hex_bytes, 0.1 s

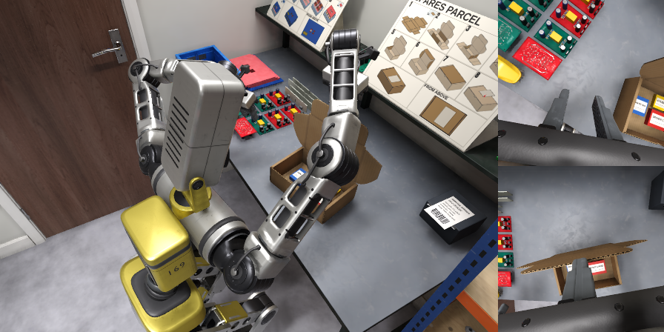R 252 562 776, 20 96 17, 65 0 -76, 0. L -16 695 922, 33 91 27, 75 -8 -65, 36. Base. Camera 876, -2 71 70, 100 3 0

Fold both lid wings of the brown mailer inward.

7E87FD8698047FF7F2FFF800800800800800800ACB800800800
